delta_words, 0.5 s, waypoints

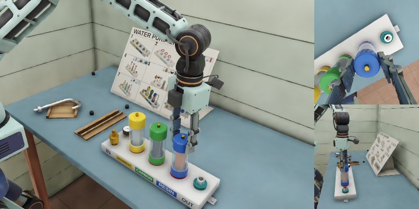R 91 473 591, 1 100 0, 57 0 -82, 51. Base. Camera 1471, 2 52 85, 100 -4 0

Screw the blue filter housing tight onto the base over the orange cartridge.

R down 1 cw 62 close 10 B500500500
